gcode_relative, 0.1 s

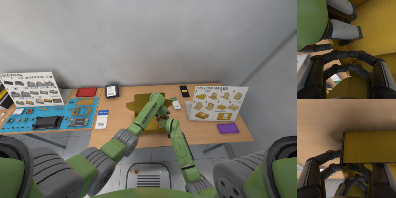R 448 -132 32, 44 3 -90, -8 100 0, 5, tips 18 -12 129, 18 10 128, -18 10 127, -18 -12 128. L 496 -118 64, 3 -26 -96, 31 92 -24, 0, tips 19 10 130, 18 -3 127, -18 -4 125, -18 8 132. Base. Head 0 55. Camera 99 1 866, 58 0 -82, 0 -100 0

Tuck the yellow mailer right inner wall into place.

T1 G91 G1 X0.0 Y0.0 Z0.0 A0.0 B0.0 C0.0 S7.4
T1 M100 (thumb) 0.0 -1.3 0.5
T1 M100 (index) 0.0 1.5 0.5
T1 M100 (middle) 0.0 1.5 0.5
T1 M100 (ring) 0.0 -1.5 0.5
